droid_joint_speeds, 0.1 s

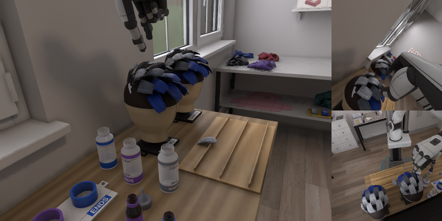R joints -25 33 71 -89 98 67, 745 79 382, 12 -34 -93, 46 -82 35, 25, tips 22 34 176, 21 99 178, 9 62 100, -14 58 90, -31 56 80. Torso joints 491. Base. Camera 220 517 449, 66 -64 -39, -71 -71 -4

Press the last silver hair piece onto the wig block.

[0.03, -0.46, 0.77, 0.06, -0.25, 0.36, 0.81, 0.000, 0.000, 0.000, 0.000, 0.000, 0.000, 0.000, 0.000, 0.000, 0.000, -0.001, 0.011, 0.000, 0.000, 0.000, 0.000, 0.000, 0.000, 0.00]
